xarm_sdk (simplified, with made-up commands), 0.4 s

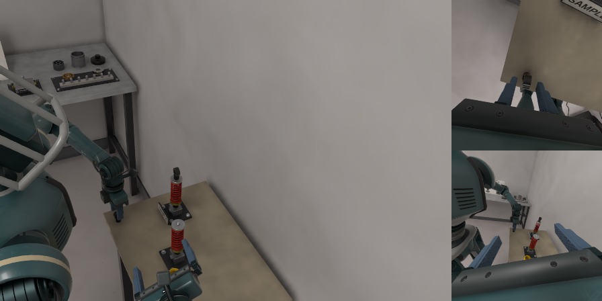R 325 -225 396, 9 98 -19, 90 0 43, 110. L 300 261 48, 1 0 -100, 24 -97 0, 40. Base. Camera 177 -742 1143, 36 69 -63, 92 -39 10
right.set_servo_cartesian([324.6, -225.4, 396.5, 114.2, -61.8, 153.1])
right.set_gripper_position(850)
left.set_servo_cartesian([300.2, 260.6, 48.3, 179.9, -0.4, 13.9])
left.set_gripper_position(309)
base.move(0.0, 0.0, 0.0)

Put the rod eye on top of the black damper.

right.set_servo_cartesian([324.6, -225.5, 396.5, 114.2, -61.8, 153.1])
left.set_servo_cartesian([300.3, 260.7, 32.5, 179.8, -0.6, 13.9])
left.set_gripper_position(0)
base.move(-0.1, 0.1, 0.0)
